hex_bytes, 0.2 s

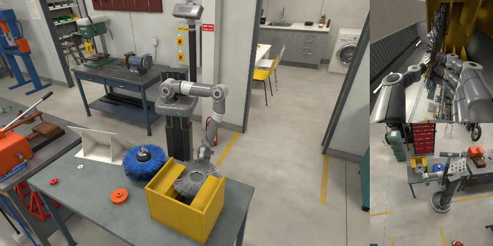R 59 1014 1093, -23 -22 -95, -5 97 -22, 18, tips 0 -23 176, 30 18 177, 0 18 177, -30 18 176. Base. Camera 1192, -2 55 84, 100 4 0

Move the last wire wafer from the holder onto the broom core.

77E7766A293582B7E5FA88008117FA800800800800800800800800800800800800
